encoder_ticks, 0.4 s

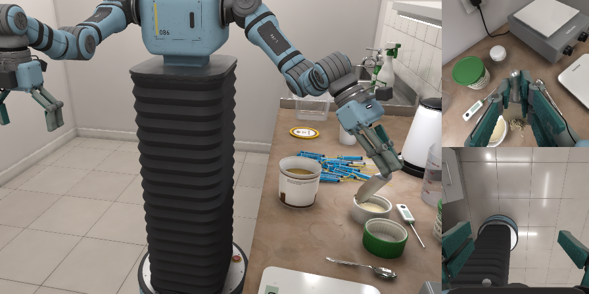R joints 70 0 46 0 -115 0, 553 -212 242, 0 0 -100, 0 -100 0, 120. L joints 34 40 77 5 -80 -147, 507 582 209, 41 57 -71, 75 -66 -9, 14. Torso joints 463. Camera 1223 373 536, -89 -18 -41, -20 98 0
2840,2048,2567,2048,737,2048,120,2434,2500,2922,2108,1136,379,14,463

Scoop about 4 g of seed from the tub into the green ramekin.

2840,2048,2567,2048,737,2048,120,2525,2463,2731,2026,1249,381,0,463
